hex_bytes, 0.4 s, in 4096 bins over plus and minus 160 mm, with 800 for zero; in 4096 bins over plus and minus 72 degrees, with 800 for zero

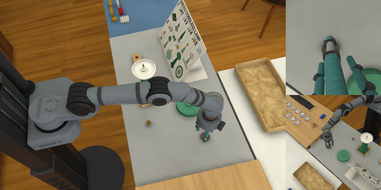R 190 1189 499, 0 100 0, -93 0 -36, 62. Camera 1244, -8 85 52, 100 10 0

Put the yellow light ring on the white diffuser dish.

8097F280C800800800850
